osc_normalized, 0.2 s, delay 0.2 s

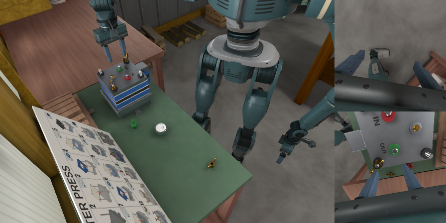R 312 -409 1036, 1 0 -100, 90 -43 1, 52. L 97 327 495, -1 -1 -100, 99 -17 -1, 110. Camera 853 134 1533, -55 -35 -75, -46 88 -7

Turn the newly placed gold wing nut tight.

[0.090, 0.080, -0.001, 0.005, 0.003, 0.166, 0.07, 0.000, 0.000, 0.000, 0.000, 0.000, 0.000, -1.00]
